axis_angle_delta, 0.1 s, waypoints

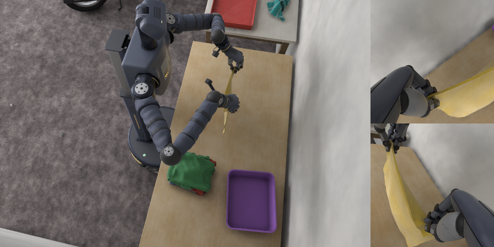R 468 -127 1082, -6 9 -99, 82 57 0, 0, tips 14 38 125, 21 49 125, 3 52 126, -13 47 122, -27 49 110. L 473 102 1083, 7 -13 -99, -99 13 -8, 0, tips 14 -40 124, 21 -53 126, 4 -50 125, -13 -46 122, -28 -49 110. Base. Camera 441 -902 2382, -11 44 -89, 98 20 -2

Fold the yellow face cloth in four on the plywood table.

right position: 0.1 -0.1 0.0; rotation: 0.43 -0.44 -0.78 0.5; thumb: 0.6 3.6 -1.9; index: -0.2 -2.1 -1.0; middle: 0.1 -1.2 -0.6; ring: 0.0 0.1 0.0; little: 0.0 0.1 0.0
left position: 0.0 0.1 -0.1; rotation: -0.81 0.28 0.52 0.2; thumb: 0.5 -3.6 -1.9; index: -0.2 2.3 -1.0; middle: 0.1 0.9 -0.5; ring: 0.0 0.0 0.0; little: 0.0 0.0 0.0
base: 0.0 0.0 0.0
